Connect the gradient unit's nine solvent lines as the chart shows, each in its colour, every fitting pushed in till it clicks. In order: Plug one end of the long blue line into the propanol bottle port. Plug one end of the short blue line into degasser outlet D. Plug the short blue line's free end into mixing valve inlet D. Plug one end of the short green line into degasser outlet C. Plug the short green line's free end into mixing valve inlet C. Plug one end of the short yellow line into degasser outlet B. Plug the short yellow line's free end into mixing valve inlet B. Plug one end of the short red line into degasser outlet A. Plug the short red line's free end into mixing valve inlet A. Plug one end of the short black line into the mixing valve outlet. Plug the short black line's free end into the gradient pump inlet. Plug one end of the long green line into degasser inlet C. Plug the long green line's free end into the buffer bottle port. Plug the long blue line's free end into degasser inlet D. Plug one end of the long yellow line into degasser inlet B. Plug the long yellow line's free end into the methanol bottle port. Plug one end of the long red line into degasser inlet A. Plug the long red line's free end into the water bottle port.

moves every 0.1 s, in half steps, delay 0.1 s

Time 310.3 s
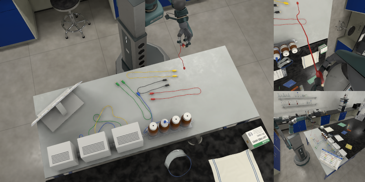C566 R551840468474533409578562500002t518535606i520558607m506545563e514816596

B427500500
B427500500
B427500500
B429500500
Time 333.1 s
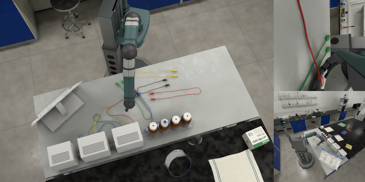C566 R481985468551577539439500579004t516530606i519555607m506543571e477874484

Rt502504498m500500497
Ri501492497m500500497
Rt502504498m500500497
hold
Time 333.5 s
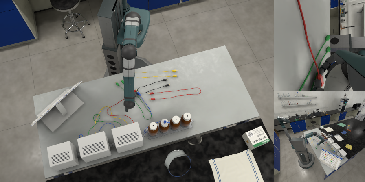C566 R481984468551577539439500579003t516531606i519555608m506543568e477874484

Rm500500497
Rt502504497i502490496
R499504506t502510494i503485492m500501499
R498494504t503517490i504479486
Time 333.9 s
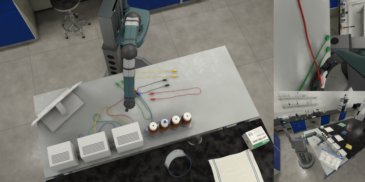C566 R481984468551577539439500579003t517532607i519556609m506543564e477874484

R500486503t503519488i505477484m500501499
R498480501t503519488
R500478500t502515491i504480487m500501498
R500476500t501511494i504484490m500501498
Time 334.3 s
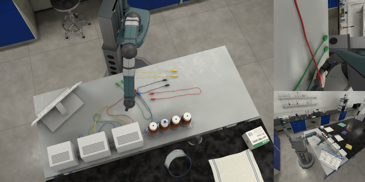C566 R481982468551577539439500579002t518533607i518555609m506544564e477872484

R500482500t500508495i503486492
hold
R500500500
hold
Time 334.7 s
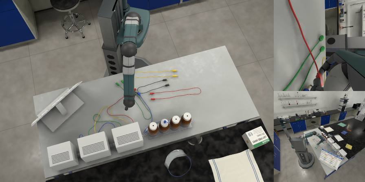C566 R481979468551576539439500579003t519533607i518555610m506545562e477869485

hold
R500492500498496494500
R499482498494492487500
R492474494488484476500
R487468490485476466500
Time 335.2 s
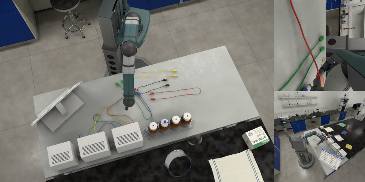C566 R481977468553575539437504578003t519533607i518555610m506545562e477867486

R477466482478470458500
R472470476476466455500t500510494i503485490m500500501
R467474470474462456500t500512493i504483489
R467478467473460458500t501513492i504482488
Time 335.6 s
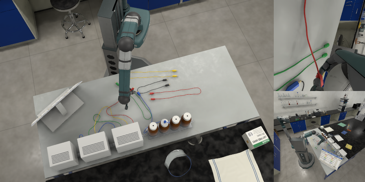C566 R476969464566562542427537558003t519533607i519555610m506545562e471859490

R468482464472456461500t500509495i503485491
R466484463472454463500
R466488463472452466500t500510494i503484490
R466490463472450469500t500509494i503486491
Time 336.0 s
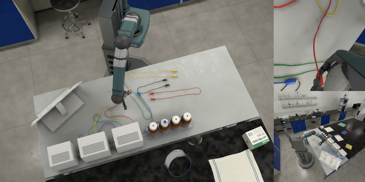C566 R469965457567553552429567524003t519533607i518555610m506545563e466858492

R468492462473448471500t500511493i503484489
R468494462473448473500t501513492i504482488
R469494463474446475500t501515490i504480486
R469494463474444478500t501517489i505478484
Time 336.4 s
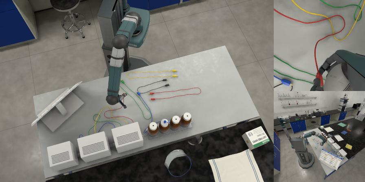C566 R462964449556551565443581485003t519533607i518555610m506545563e463859492

R472496463473444481500t501519487i505477482
R473496465476444484500
R473498465477442485500
R473498465477440488500i505477482
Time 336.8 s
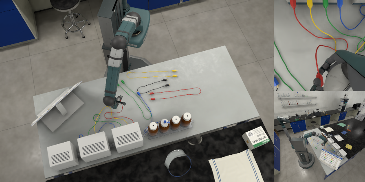C566 R455963442534557575468582452002t519533607i519555610m506545563e462861491

R473498465475440489500
R473498468478440492500
R474500469479440494500
R476502468479438497500
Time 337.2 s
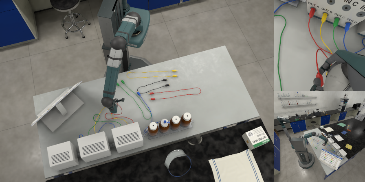C566 R449963436509567574496574433002t519533607i519555610m506545563e462862491

R476502468479438497500
R476502468480438501500
R477504470480438501500
R477504470480438504500
